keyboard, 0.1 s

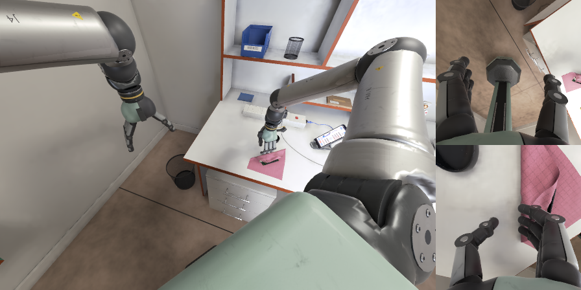R 254 611 531, 0 100 -1, 31 -1 -95, 34, tips 0 -27 145, 23 25 146, 0 25 147, -23 25 146. L -234 359 368, 0 100 0, 85 0 52, 126, tips 0 76 145, 23 -74 147, 0 -74 147, -23 -74 147. Base. Camera 650, 0 74 67, 100 0 0

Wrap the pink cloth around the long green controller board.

R> d4 f1 s12
